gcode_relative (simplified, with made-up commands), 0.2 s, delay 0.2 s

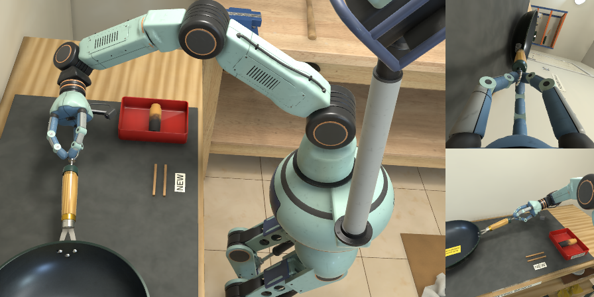R 562 164 140, -15 95 -26, 28 29 91, 4, tips 0 -11 147, 6 4 147, -10 6 148. Base. Camera 312 1032 1102, -7 -70 -72, -99 -4 13

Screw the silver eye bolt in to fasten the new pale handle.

G91 G1 X-0.7 Y4.6 Z-1.2 A-4.9 B22.2 C-7.0 S19.0
M100 (thumb) 0.0 5.0 -3.3
M100 (index) -6.2 -2.7 -6.7
M100 (middle) 5.8 -3.4 -6.5
